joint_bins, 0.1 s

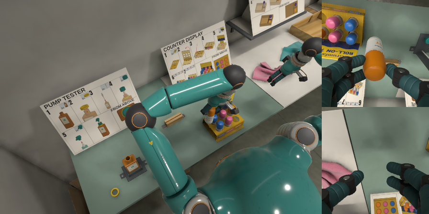R joints 138 130 -81 125 110 -99 -61, 341 -438 193, 23 2 -97, 3 100 3, 32, tips 0 -25 145, 12 24 147, -12 24 146. L joints 150 40 -66 106 118 -101 17, 340 -39 264, 20 2 -98, -6 100 1, 24, tips 0 22 145, 12 -21 147, -12 -19 146. Torso joints 377. Base. Camera 30 317 945, 52 -23 -82, -50 -86 -7

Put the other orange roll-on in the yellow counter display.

128 128 128 128 128 128 128 65 128 128 128 128 128 128 128 128 128 131 114 126 113 125 128 127 18 128 128 128 128 128 128 128 128 128 128 128 128 128
